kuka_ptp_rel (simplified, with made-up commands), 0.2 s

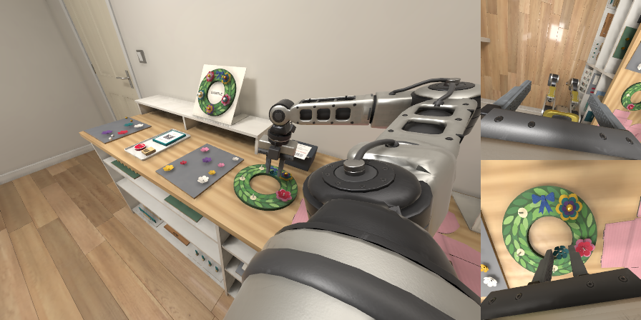R joints 68 113 -78 116 94 -78 85, 243 -509 85, 0 0 -100, -99 -14 0, 29. L joints 150 22 -120 84 -36 97 -130, 389 106 395, 0 0 -100, 0 -100 0, 110. Torso joints 376. Base. Head -56 35. Camera 89 -73 447, 46 -68 -57, -83 -56 0

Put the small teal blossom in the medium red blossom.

R: PTP_REL {A1 -0.43, A2 7.25, A3 -3.31, A4 7.45, A5 -0.82, A6 3.93, A7 5.43}
R: GRIP(27.6)
L: PTP_REL {A1 0.02, A2 -0.10, A3 0.04, A4 -0.27, A5 0.05, A6 0.20, A7 -0.07}
SET_torso({t1 -1.2})
